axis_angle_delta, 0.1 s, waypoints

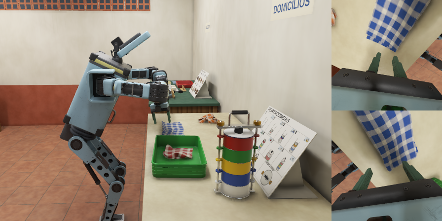R 391 -122 86, 17 -2 -98, 93 -32 17, 85. L 433 111 112, 15 1 -99, -97 -22 -15, 33. Base. Camera 264 -1730 580, 9 96 -25, 100 -9 0

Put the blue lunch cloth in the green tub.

right position: 0.6 0.9 1.0; rotation: 0.17 0.67 -0.73 8.6
left position: 2.1 0.8 1.0; rotation: -0.14 0.64 0.76 4.8
base: 0.0 0.0 0.0
